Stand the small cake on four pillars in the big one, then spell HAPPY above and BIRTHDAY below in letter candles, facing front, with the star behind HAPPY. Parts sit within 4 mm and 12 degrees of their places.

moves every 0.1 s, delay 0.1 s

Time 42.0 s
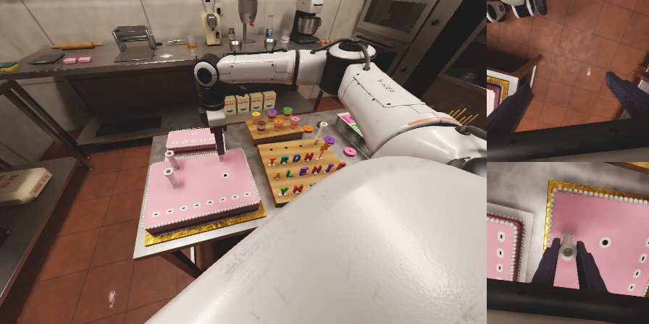C548 R477604356500600500524500403027e550530339 L383557227500600500423500436128e384520158 E461548

hold
hold
hold
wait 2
R501490500
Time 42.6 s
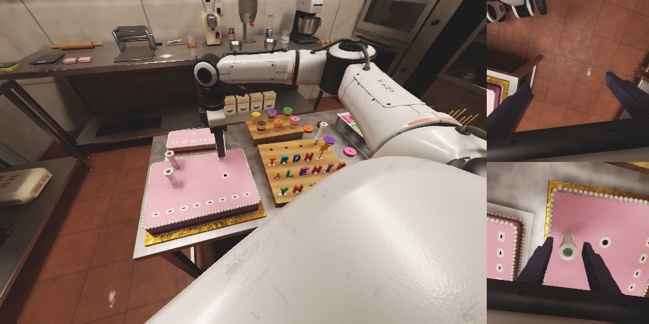C548 R477604356500600500524500403050e550530339 L383557227500600500423500436128e384520158 E461548

R503479501
R510468503
R519462505e518483497
R530467509
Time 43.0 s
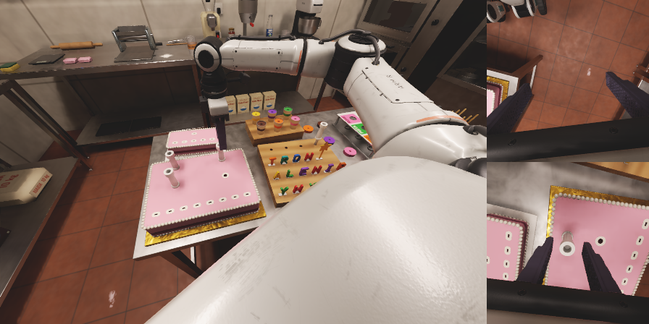C548 R481591357500600500524500403050e554525339 L383558227500600500423500436128e384520158 E461548

R541477512
R547486514
R548492516
R549497516
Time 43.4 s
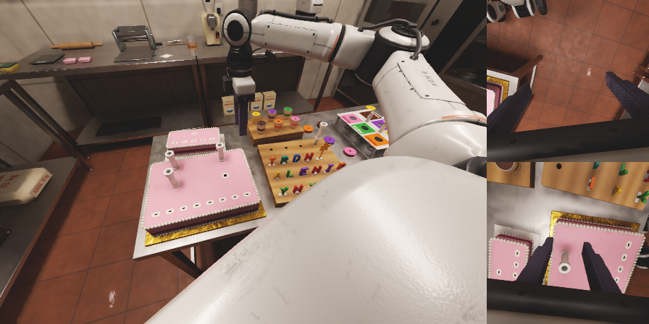C548 R501583363500600500524500403050e570524336 L383557227500600500423500436128e384520158 E461548

R549499517
R549500517e531504487
R549502517e529503486
R549502517e526503486
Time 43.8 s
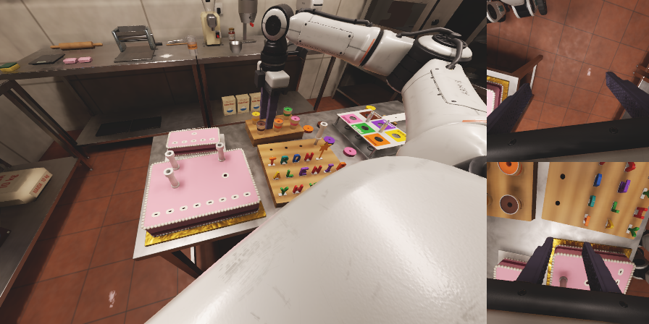C548 R520583370500600500524500403050e582526331 L383557227500600500423500436128e384520158 E461548

R549503517
R549503517
R549504516
R549506516
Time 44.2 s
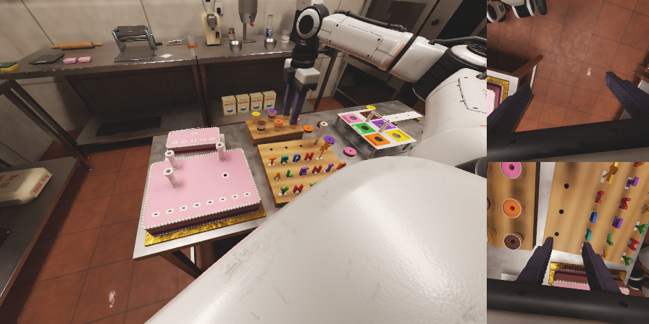C548 R545584378500600499524499403050e595529324 L383557227500600500423500436128e384520158 E461548

R549508516
R548511516
R547513516
R545516515
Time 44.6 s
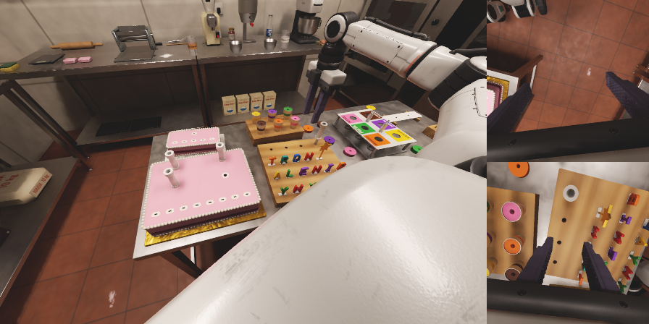C548 R566589385500600499524499403050e600532320 L383557227500600500423500436128e384520158 E461548

R540517514
R531515510
R521510507
R510505503
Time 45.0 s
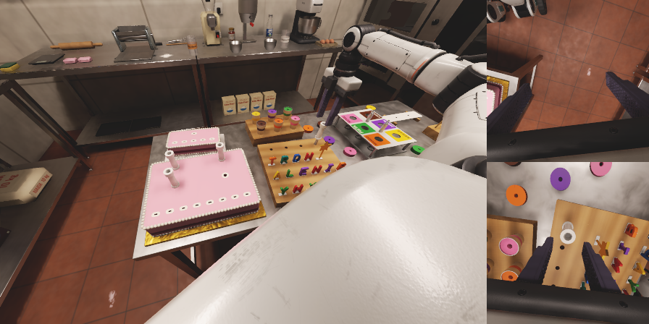C548 R580596390500600499524499403050e601533318 L383557227500600500423500436128e384520158 E461548

hold
hold
R500500501
hold
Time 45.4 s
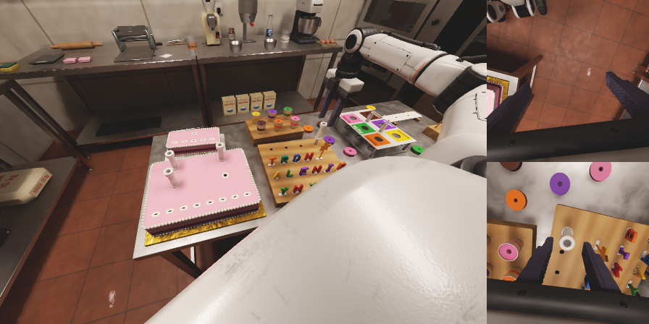C548 R581596390500600500524500403050e601533318 L383557227500600500423500436128e384520158 E461548

R499505500
R499514500
R500521500
R500522501
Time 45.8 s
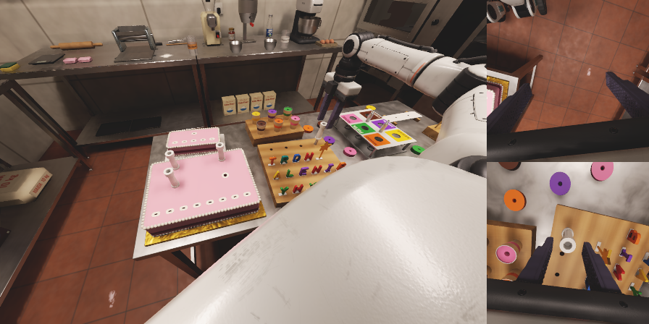C548 R581600390500600500524500403050e601533318 L383557227500600500423500436128e384520158 E461548

R500516501
R500507500
hold
hold
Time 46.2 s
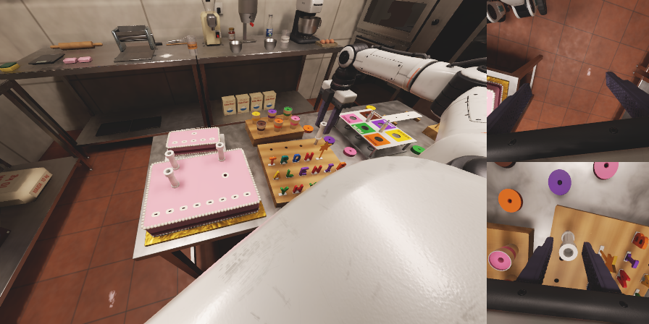C548 R581606390500600500524499403050e601534319 L383557227500600500423500436128e384520158 E461548

R500499501500500500473
hold
R500500500
hold
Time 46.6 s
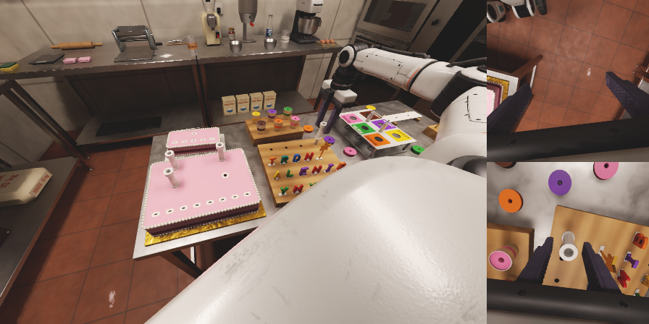C548 R581605391500600500524499403038e601534319 L383557227500600500423500436128e384520158 E461548

hold
hold
hold
R500500500500500500496
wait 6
R500490500
R499480500
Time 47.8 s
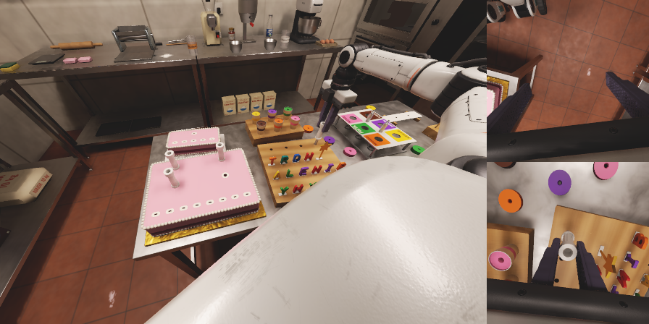C548 R581604391500600500524500403027e601533318 L383557227500600500423500436128e384520158 E461548

R499475499
R497472498
R488467495
R478464491
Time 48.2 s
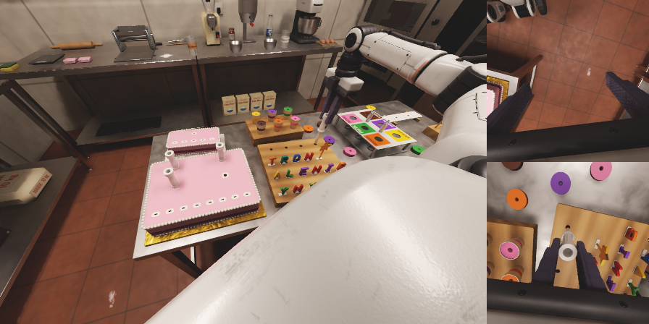C548 R578591389500600500524500403027e601532318 L383557227500600500423500436128e383520158 E461548

R468468485
R461474481
R457480478e496495503
R456486476e495494504
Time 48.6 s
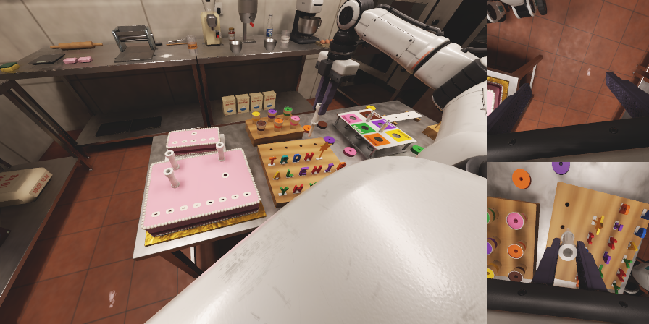C548 R565580383501600500524500403027e600531319 L383557227500600500423500436128e384520158 E461548

R454492475e493494504
R454495474
R454497474
R454499474
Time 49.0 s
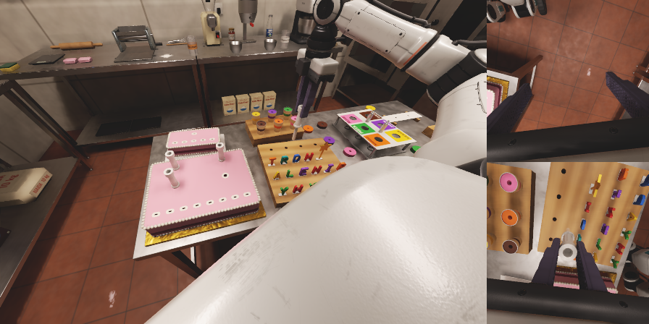C548 R545577372501600500524500403027e598529322 L383558227500600500423500436128e384520158 E461548

R454499474
R454499474
R453500474e478490513
R454501475
